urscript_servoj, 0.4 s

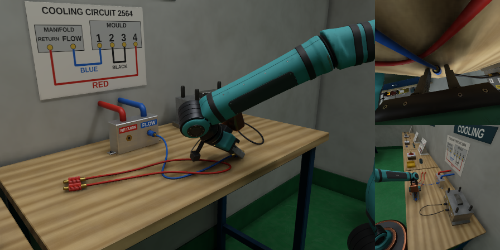R joints -13 -3 122 -36 97 138, 490 -32 15, -36 -68 -64, 89 -46 0, 34. Camera 239 853 383, 41 -86 -29, -90 -43 -2
servoj([-0.2316, -0.0452, 2.1217, -0.6286, 1.6996, 2.4111])
rq_move(177)

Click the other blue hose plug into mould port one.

servoj([-0.2295, -0.0471, 2.1206, -0.6240, 1.6953, 2.4080])
rq_move(255)
